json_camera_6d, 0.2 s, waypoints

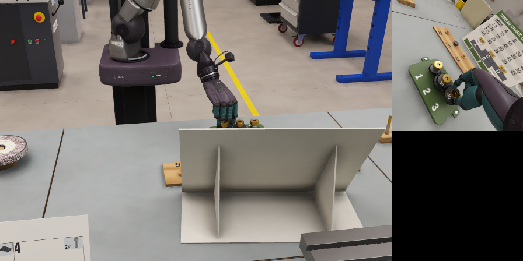R 88 -24 1417, 0 88 47, 60 37 -71, 5, tips 5 32 125, 25 60 126, 7 45 69, -10 42 62, -21 41 55. Base. Camera 699, 0 -88 -47
{"arm": {"position": [0.088, -0.024, 1.417], "rotation": [0.802, -0.278, 0.528, 0.597, 0.374, -0.710], "gripper": 0.005, "thumb": [0.005, 0.032, 0.125], "index": [0.025, 0.060, 0.126], "middle": [0.007, 0.045, 0.069], "ring": [-0.010, 0.042, 0.062], "little": [-0.021, 0.041, 0.055]}, "base": [0.000, 0.000, 0.000]}

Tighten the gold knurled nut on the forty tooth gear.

{"arm": {"position": [0.088, -0.024, 1.418], "rotation": [0.803, -0.278, 0.528, 0.596, 0.375, -0.710], "gripper": 0.000, "thumb": [0.018, 0.045, 0.120], "index": [0.019, 0.047, 0.120], "middle": [0.007, 0.045, 0.069], "ring": [-0.010, 0.042, 0.061], "little": [-0.021, 0.041, 0.056]}, "base": [0.000, 0.000, 0.000]}
